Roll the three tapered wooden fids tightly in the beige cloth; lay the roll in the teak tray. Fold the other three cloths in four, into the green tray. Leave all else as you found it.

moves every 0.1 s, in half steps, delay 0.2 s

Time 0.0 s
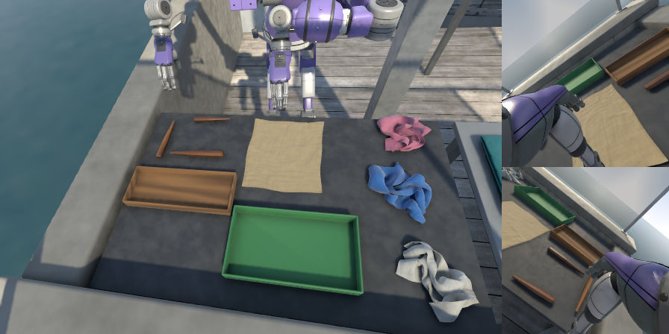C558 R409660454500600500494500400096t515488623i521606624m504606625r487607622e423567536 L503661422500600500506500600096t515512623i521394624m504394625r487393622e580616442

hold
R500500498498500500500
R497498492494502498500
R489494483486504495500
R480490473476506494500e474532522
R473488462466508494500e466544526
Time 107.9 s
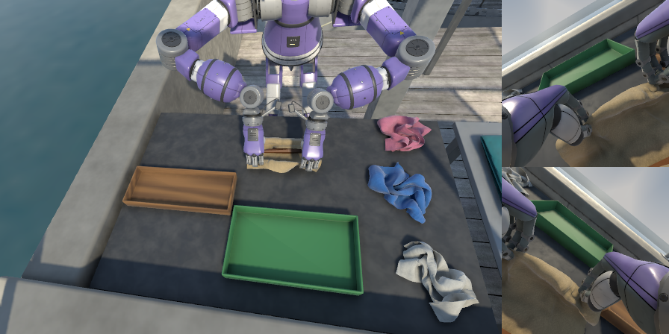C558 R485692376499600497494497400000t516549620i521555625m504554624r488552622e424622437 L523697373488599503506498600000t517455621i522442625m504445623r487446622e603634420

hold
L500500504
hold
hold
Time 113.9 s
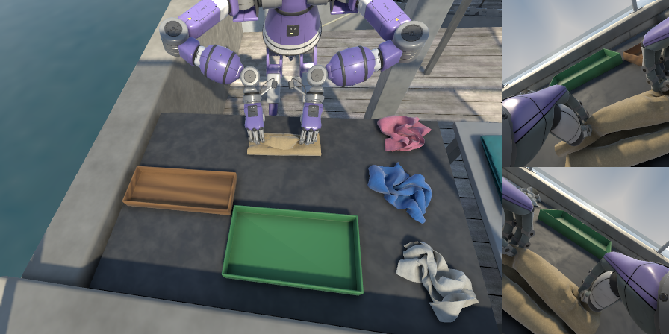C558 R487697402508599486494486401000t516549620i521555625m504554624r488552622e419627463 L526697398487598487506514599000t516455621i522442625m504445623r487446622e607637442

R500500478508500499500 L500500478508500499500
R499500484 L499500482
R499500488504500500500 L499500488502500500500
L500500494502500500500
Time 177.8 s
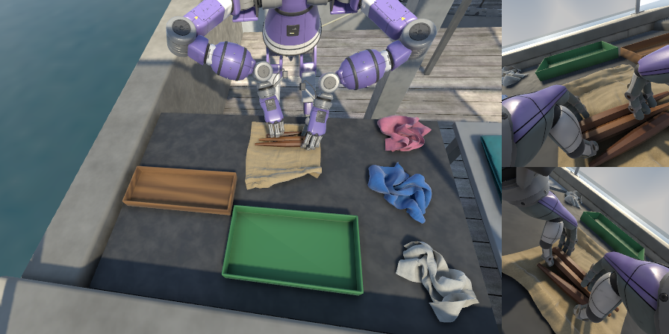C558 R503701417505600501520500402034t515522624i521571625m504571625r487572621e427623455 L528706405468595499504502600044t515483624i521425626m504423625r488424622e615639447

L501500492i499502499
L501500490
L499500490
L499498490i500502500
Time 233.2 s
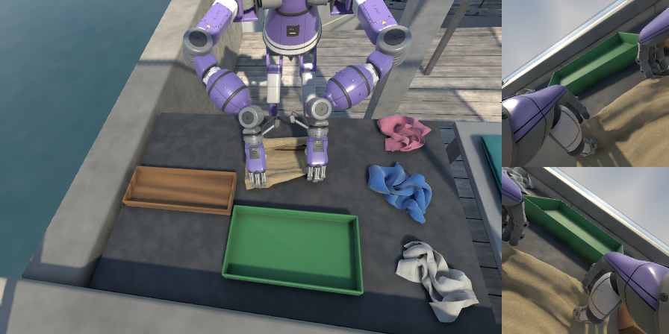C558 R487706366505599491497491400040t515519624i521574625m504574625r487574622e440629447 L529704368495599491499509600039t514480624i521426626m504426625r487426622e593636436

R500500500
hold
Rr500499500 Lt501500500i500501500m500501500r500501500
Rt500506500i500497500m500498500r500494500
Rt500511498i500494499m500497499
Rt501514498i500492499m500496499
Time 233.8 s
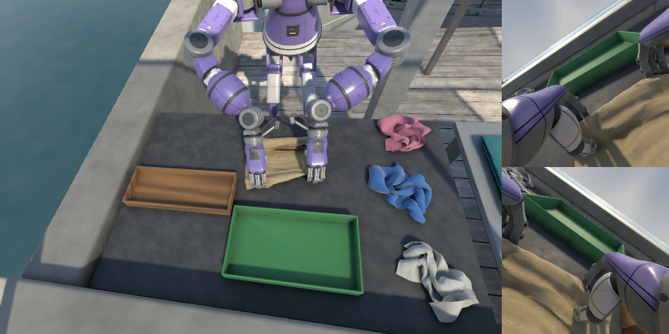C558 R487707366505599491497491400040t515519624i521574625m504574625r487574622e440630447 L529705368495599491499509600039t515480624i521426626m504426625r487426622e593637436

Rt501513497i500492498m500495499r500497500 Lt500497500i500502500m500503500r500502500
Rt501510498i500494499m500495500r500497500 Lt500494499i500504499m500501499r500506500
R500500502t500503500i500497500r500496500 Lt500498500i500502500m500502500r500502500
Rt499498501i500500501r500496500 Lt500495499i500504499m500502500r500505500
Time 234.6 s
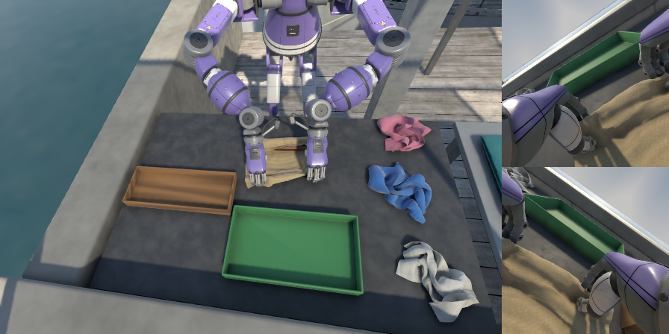C558 R487707367505599491497491400016t516534623i521564625m504566624r487563622e440630447 L529705368495599491499509600030t515475624i521431625m504430625r487431622e593637436

Rt500493501i500504501m500503501r500506500 Lt500498500i500501500m500501500r500502500
Rr500506500 Lt500492498i500504499m500503499r500502500
Lt500505502i500497501m500500501r500496500
Rt500501500i500499500m500499500r500498500 Lt500502501i500500501m500501501r500499500
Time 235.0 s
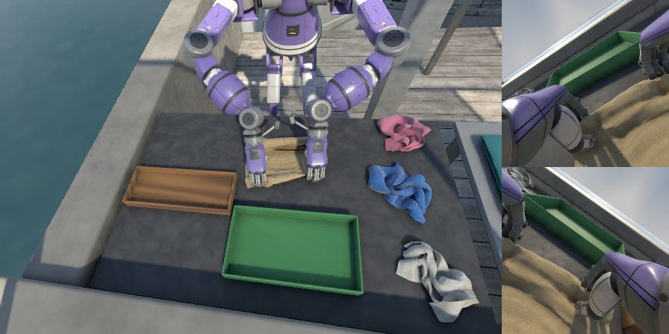C558 R487708367505599491497491400025t515527624i521567625m504568625r487567622e440630447 L529705368495599491499509600023t515471623i521434625m504431625r487434622e593637436

Rt500506499i500496499m500497499r500493500 Lt500502501i500499501m500499501r500502500
Rt501513497i500492498m500496498 Lt500491498i500505499m500503499r500505500
Rt501517495i500490497m500495498 Lt500501500i500501500m500501500r500499500
R500500502t501515496i500492498m500496499 Lt500500501i500502500m500503500r500500499
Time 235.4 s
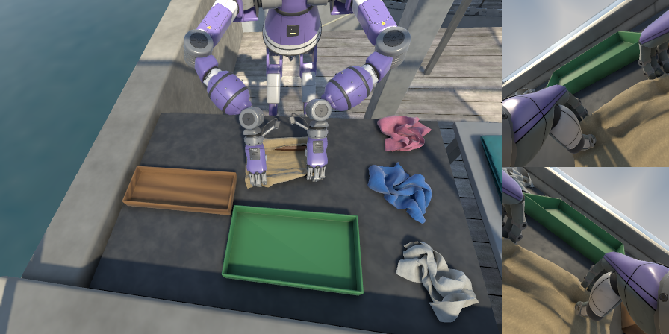C558 R487708367505599491497491400025t515527624i521567625m504567625r487566622e440630447 L529705368495599491499509600025t515472624i521433626m504432625r487434622e593637436

Rt501512496i500493498m500496499r500499500 Lt500501500m500500501r500503500
Rt501508498i500495499m500496500r500498500 Lt501491498i499505499m500502499
Rt500504499i500496499r500497500 Lt499500500i500501500m500501500r500499500
Rt500506498i500495499m500497500r500497500 Lt499501501i500502500m500503500r500500499
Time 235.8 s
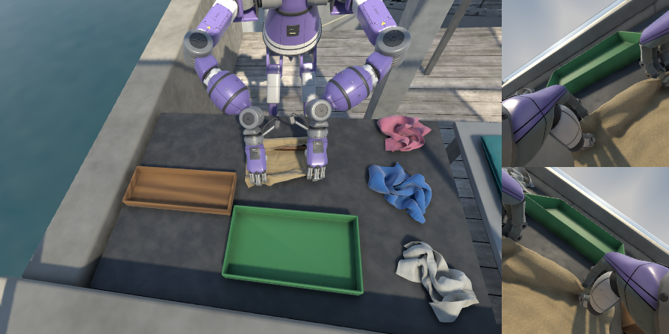C558 R487707367505599491497491400001t516543620i521558623m504562623r488562622e440630447 L529705368495599491499509600020t515470624i521436625m504434625r487437622e593637436

Rt500505499i499494499r500497500 Lt500501500i500501500m500501500r500503500
Rt500502499i499495499m500499500r500497500 Lt501489497i500507498m500504499r500505500
R500502500t500500501i500497500m500500501 Lt502480493i499511496m500506498r500505500
Ri500496499m500500501r500498500 Lt500500501i500499500m500501500r500501500
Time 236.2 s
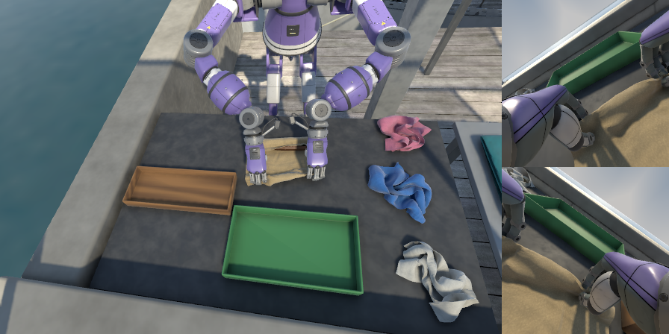C558 R487708367505599491497491400000t516544621i521558624m504558623r488559622e440630447 L529705368495599491499509600016t515468624i521438625m504437625r487438621e593637436

Rt500504499i500495499m500499500 Lt500498500i500501500m500502500r500502500
R500500502m500498500r500498500 Lt501490496i500507498m500503499
Rt500501500i500497499m500499500 Lt502485494i500510497m500505498r500502500
Rt500499501i500498500 Lt501488496r500502500
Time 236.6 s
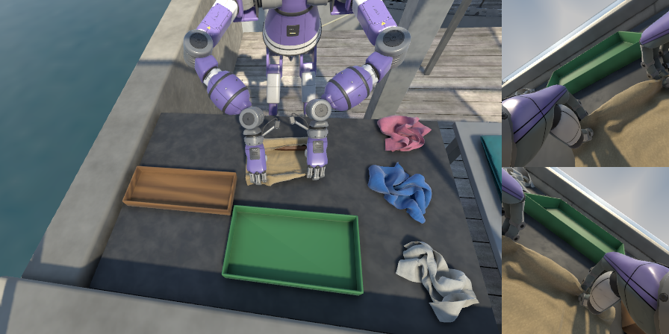C558 R487708367505599491497491400000t516542622i521557624m504558624r488556622e440630447 L529705368495599491499509600004t516460622i521443624m504440624r487442622e593637436

Rt500497501i500499500m500501501r500499500 Lt501491497i499507498m500502500r500502500
Rt501503499i500497499m500499500r500499500 Lt502488495i499509497m500502500r500502500
Rt501509497i500494498m500497499r500498500 Lt502487495i499511497m500503500r500502500
Rt502515494i499491496m500495498 Lt502487494i500511496
Rt502516493i499490496 Lt502486494i499512496r500502500
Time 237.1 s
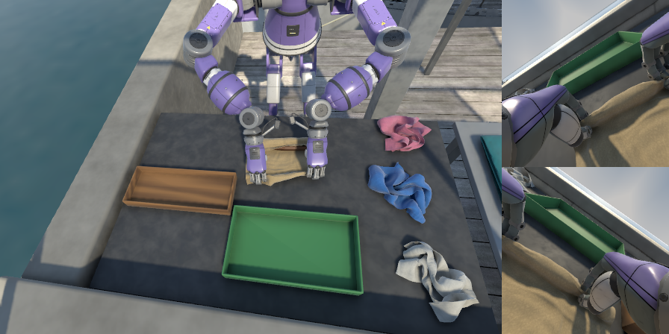C558 R487708367505599491497491400001t515541623i521556625m504558625r488555622e440630447 L529705368495599491499509600000t515457622i521443624m504444623r487445622e593637436

R500502502i499489496m500497499 Lt502485494m500503499r500502500
hold
Rt502516494 Li500513495
Rm501497499r500499500 Lm501503499r500501500
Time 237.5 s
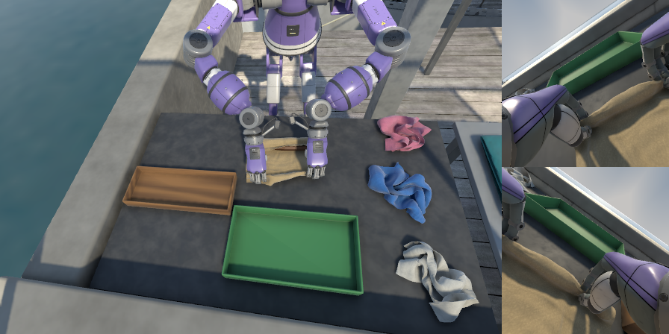C558 R487708367505599491497491400000t515543622i521556625m504554623r488553622e440630447 L529705368495599491499509600000t515457622i520444625m504446623r487447622e593637436

Rt502516493i499488495 Lt503485493
Rt502516493i499487495
Rr500499499 Lm500503499
hold
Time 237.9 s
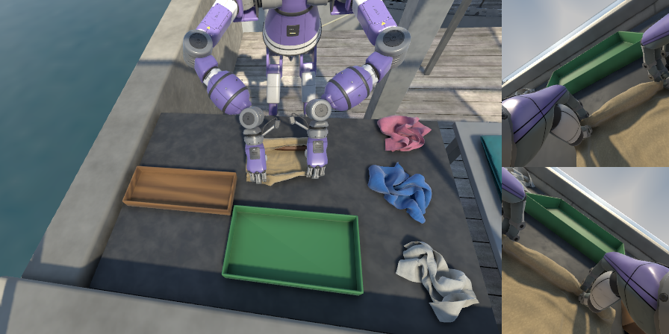C558 R487708367505599491497491400000t515543622i520557625m504554624r488552622e440630447 L529705368495599491499509600000t516456622i522444625m504446624r487448622e593637436

hold
hold
R500490502 L500496502t502484493
R500480504500502500500 L500492504
R502470506498504500500 L500484506500502500500
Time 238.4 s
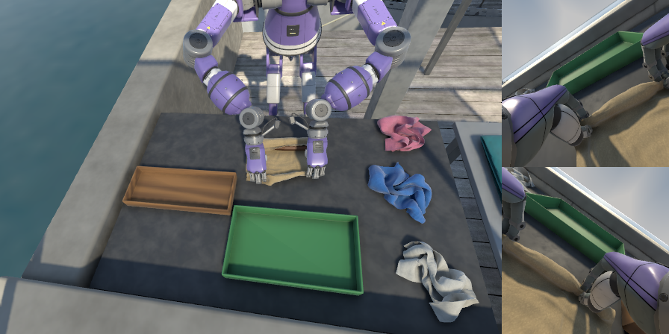C558 R487708367505599491497491400000t515543622i520557625m504554624r488551621e440630447 L529705368495599491499509600000t516456622i522444625m504446624r487449622e593637436

R501468508498504500500 L501480508
R501466510500504500500 L501478508498502500500
R501464510500502500500e490472505 L501476510
R501464512498500500500 L499474510
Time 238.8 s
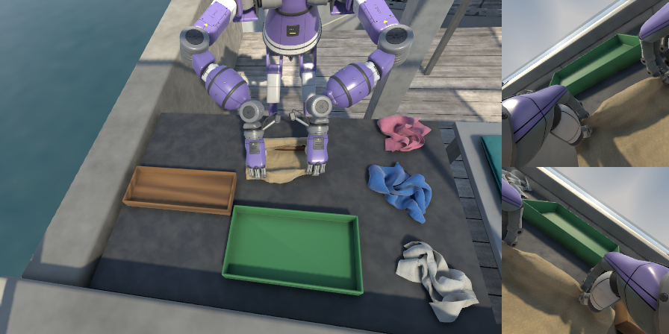C558 R487702369505599490495490401000t515543622i520557625m504554624r488551621e438628448 L529702370495599491500509600000t516456622i522444625m504446624r487449622e594635436

R501466516 L499472512498500500500
R501470518498500500500 L501472514e514480501
R501468518 L501470516496500500500e514480501
R501468520498500502500 L501472518e514484503
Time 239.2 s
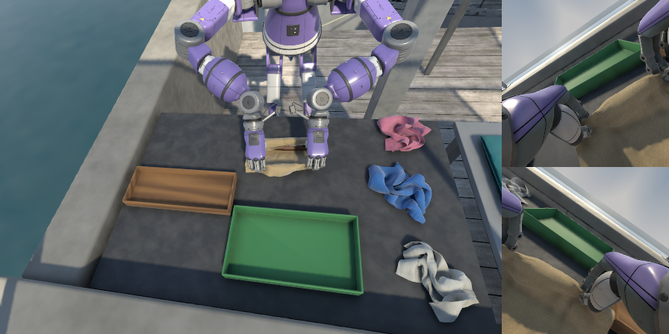C558 R487694372505599489494489401000t515543622i520557625m504554624r488551621e435623450 L529696372495599489500511599000t516456622i522444625m504446624r487449622e596633437

R501470520496500502500 L501474518498500500500e516484505
R500472524496500500500 L503476520498500500500
R502476526 L500480522496500500500
R500476528498500500500 L500478524
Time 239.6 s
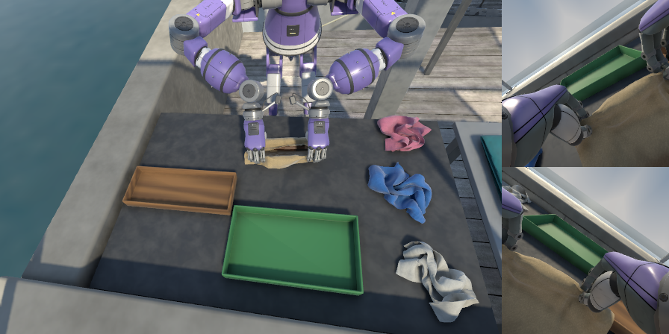C558 R488688376504599486494486401000t515543622i520557625m504554624r488551621e431619452 L529690376495599487500513599000t516456622i522444625m504446624r487449622e599629437

R502478528498500500500 L500480524498500500500
R502478530496500500500e485482513 L502482524498500500500
R502480530e485486513 L502486526498500500500
R502482532498500500500e485492513 L502486528498500500500
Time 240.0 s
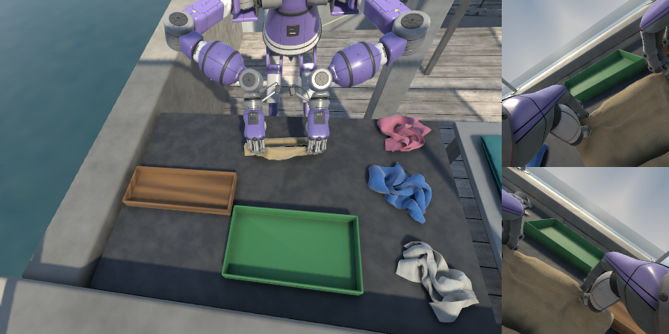C558 R488683381504599485494485401000t515543622i520557625m504554624r488551621e427617455 L529686381495599485500515599000t516456622i522444625m504446624r487449622e602627438

R502486534498500502500e485494513 L500486530496500500500
R502488534e485494513 L500488530
R501490536498500500500e489496511 L502492530498500500500
R503492536496500500500 L502496530498500500500
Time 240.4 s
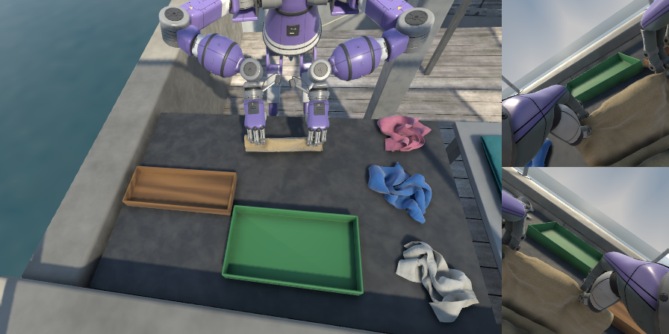C558 R488679389504598482494482402000t515543622i520557625m504554624r488551621e424615458 L530683387495598482500518598000t516456622i522444625m504446624r487449622e605626439

R502494534 L502496530496500500500
R502498528498500500500 L500496524
R501500518 L501498516
R499500508
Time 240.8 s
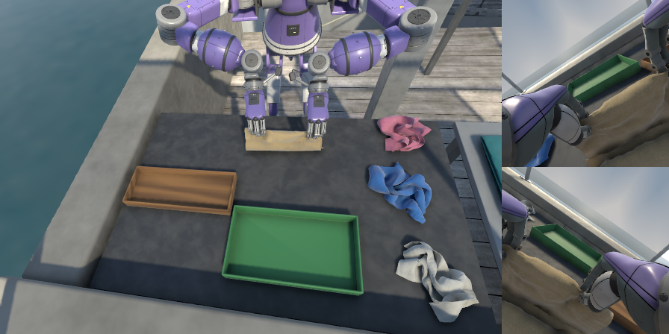C558 R489677396504598480494480402000t515543622i520557625m504554624r488551621e422615460 L530682394495598479501521598000t516456622i522444625m504446624r487449622e607626440

hold
L500500500
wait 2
R501500508498500500500 L499500508498500500500
R501500516496500500500 L501500514496500500500
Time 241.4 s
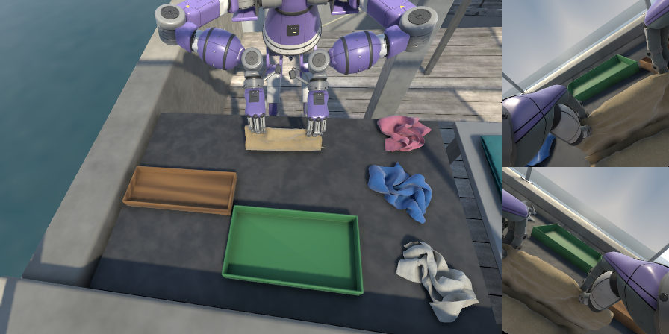C558 R489677398504598479494480402000t515543622i520557625m504554624r488551621e421615461 L530681395495598480501520598000t516456622i522444625m504446624r487449622e607626440

R500500526494500502500 L502500522494500500500
R502500530494500502500 L502502526494500500500
R502502532494500500500e494502506 L500502526494500502500e500500500
R502504532494500500500 L500502526492500501500
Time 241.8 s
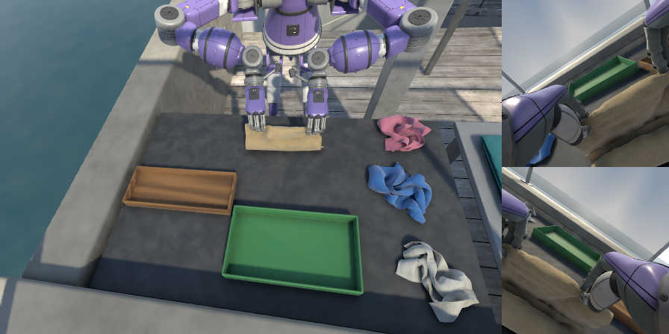C558 R489677401504597477494477403000t515543622i520557625m504554624r488551621e420616462 L531681398495597477501523597000t516456622i522444625m504446624r487449622e608627441

R502506532492500501500 L500506528492500499500
R502510530492500501500 L500508526492500499500
R502514530492500499500 L502512526492500499500
R502514528492500499500 L502512524492500499500
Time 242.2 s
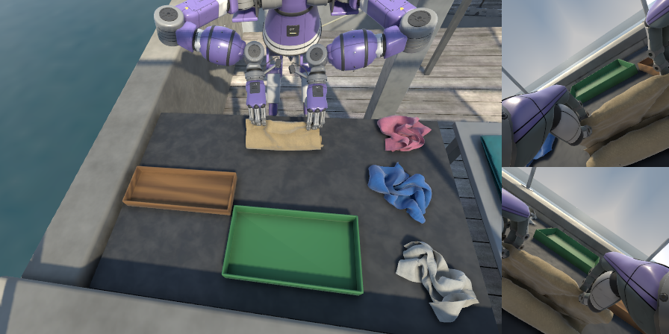C558 R490678407504596472494473404000t515543622i520557625m504554624r488551621e419618463 L531682402494596472500528596000t516456622i522444625m504446624r487449622e608628441

R502516528492500501500 L500512524492500499500
R500516528492500501500 L500514522492500499500
R500518528492500501500e502518498 L500516522492500499500
R500520526492500499500e504518498 L500516522490500499500
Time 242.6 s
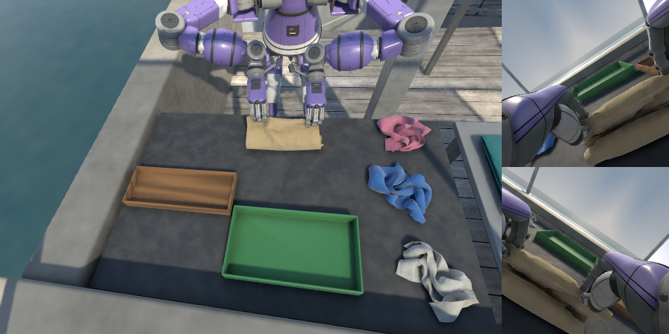C558 R490681414503594466494466406000t515543622i520557625m504554624r488551621e418622464 L531684408494594466501534594000t516456622i522444625m504446624r487449622e608631441

R502522524490500499500 L501518520490500499500i498514495
R502524524490500501500 L501518518490500501500
R500526522490500501500 L501520516490500501500r500501500
R501526518490500499500 L501520516490500499500m500503498e488520499
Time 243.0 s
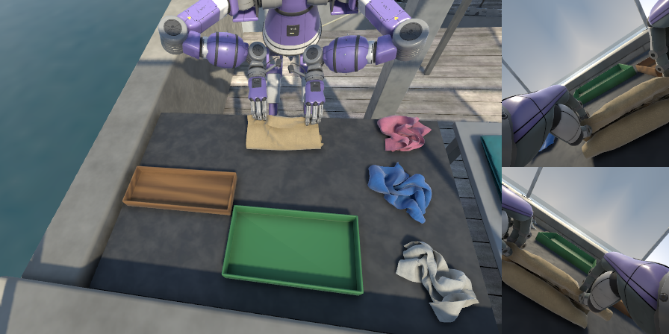C558 R490685419503591459494459409000t515543622i520557625m504554624r488551621e418627464 L531688412495591459501541591000t516456622i522444625m504446624r487449622e606636441

R501526516492500499500 L501522514492500499500e488516497
R501526514492500501500 L501522512492500499500
R501522510494500502500e502534506 L501516508494500500500
R499516508496500500500e497530514 L500510506496500500500
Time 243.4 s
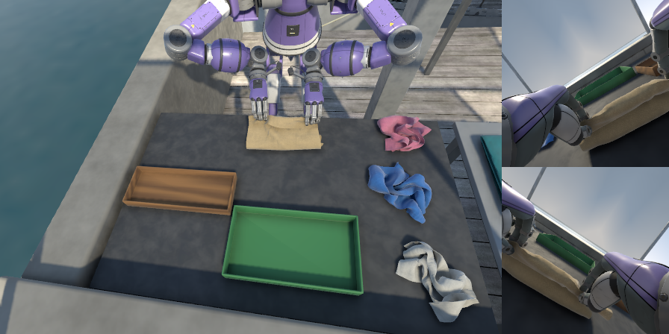C558 R491690423503588453494453412000t515543622i520557625m504554624r488551621e420634463 L532692416494588453501547588000t515456622i521444625m504447624r487449622e604640441

R500508504498500500500 L500506502
hold
hold
hold
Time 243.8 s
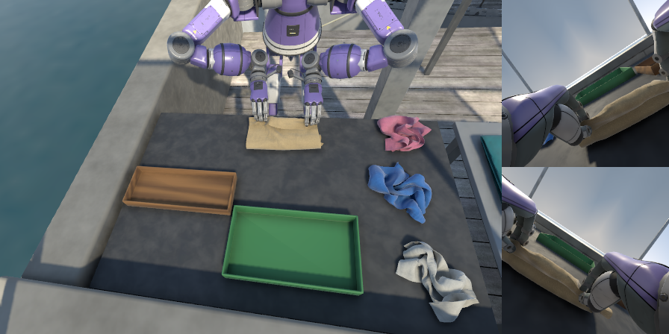C558 R491693425502586450495450414000t515543622i520557625m504554624r488551621e420639465 L532694417494586450501550586000t515456622i521444625m504447623r487449622e603642441

R500506502 L500504502
R500512502 L500510504502500500500
R500518502504500500500 L500516504
R500522502 L500516502504500500500
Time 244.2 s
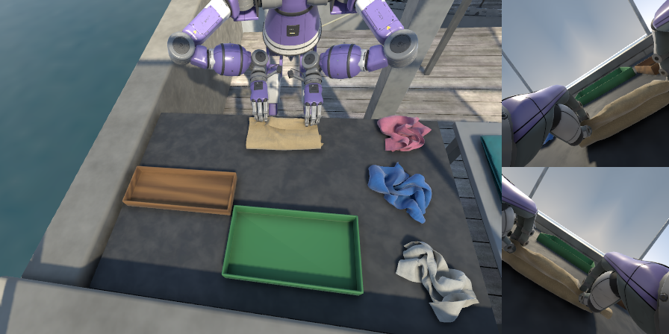C558 R491693425502586450495450414000t515543622i520557625m504554624r488551621e420639465 L532694417494586450501550587000t515456622i521444625m504447623r487449622e603643441

R500524502504500498500 L500518500506500500500
R500524500506500498500 L500518500506500500500
R500524498508500501500 L500518498508500501500
R500524496510500501500e504498494 L500518496508500501500
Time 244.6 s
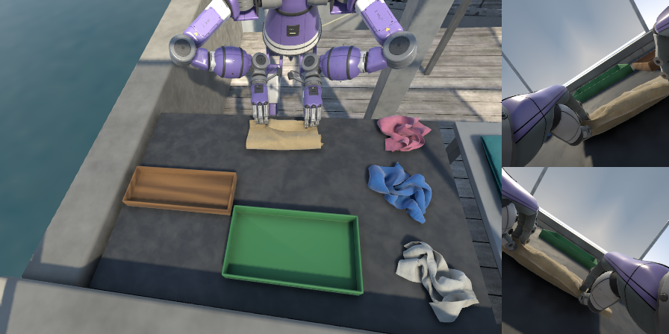C558 R491698425502588452495452412000t515543622i520557625m504554624r488551621e420642465 L532698417494588453501547588000t515456622i521444625m504447623r487450622e603644442

R498524494510500499500e502496496 L500518494510500501500
R499522492510500499500e502496498 L500516494510500501500
R498516494508500501500 L500512494508500501500
R500510496506500500500 L500508496506500498500
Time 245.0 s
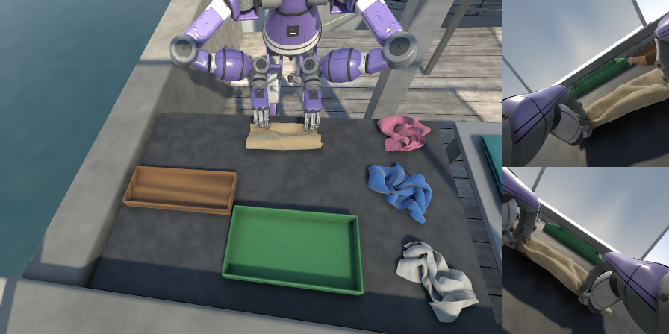C558 R491703425502590457495457410000t515543622i520557625m504554624r488551621e421642464 L532702417494590457501543590000t515456622i521444625m504447623r487450622e604645442

R500506498
hold
hold
hold
